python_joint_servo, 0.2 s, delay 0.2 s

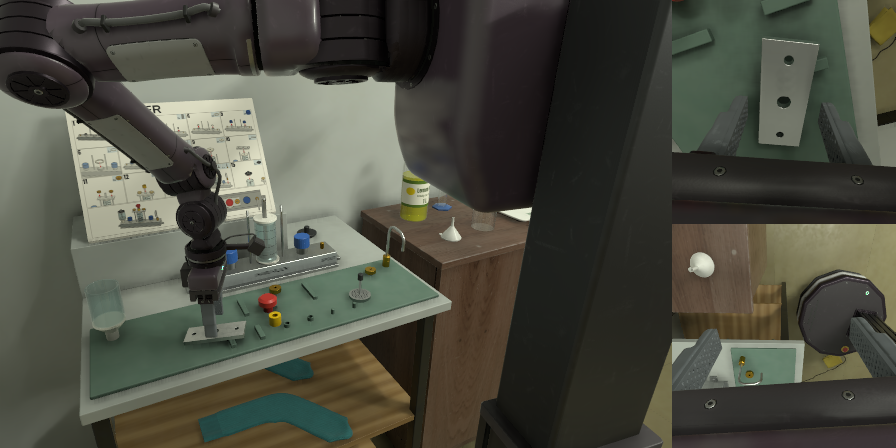R joints 152 57 -147 115 -78 26 -151, 419 -330 363, -1 0 -100, -96 -26 1, 110. L joints 80 77 -122 108 -49 -14 13, 326 380 49, 0 0 -100, -97 23 0, 60. Torso joints 841. Camera -404 382 531, 88 -28 -39, -31 -95 1
right.servo_j([2.658, 1.002, -2.571, 2.004, -1.359, 0.459, -2.632])
right.gripper.move(0.110)
left.servo_j([1.388, 1.348, -2.137, 1.881, -0.860, -0.248, 0.225])
left.gripper.move(0.060)
torso.move(0.841)

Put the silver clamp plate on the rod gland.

right.servo_j([2.661, 1.002, -2.570, 2.005, -1.361, 0.461, -2.633])
left.servo_j([1.398, 1.349, -2.153, 1.881, -0.853, -0.248, 0.222])
